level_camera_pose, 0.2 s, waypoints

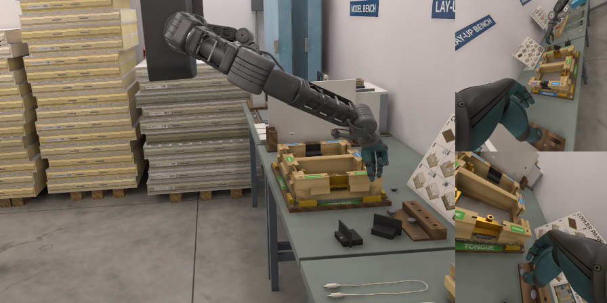R 423 510 1311, 10 99 -8, 56 1 83, 23, tips 15 28 124, 24 67 125, 6 66 125, -10 40 66. L 140 312 2056, 0 100 0, -76 0 65, 53, tips 15 -13 124, 23 -80 125, 6 -81 126, -10 -40 66. Base. Camera 657, -2 30 95, 100 6 0
R606627578510599492556501583023t500500500i500500500m500500500r500500500 L535578764500600500424500565053t500500500i500500500m500500500r500500500 B500500500

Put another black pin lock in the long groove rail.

R610632558513598488562501579023 L535578764500600500424500565052
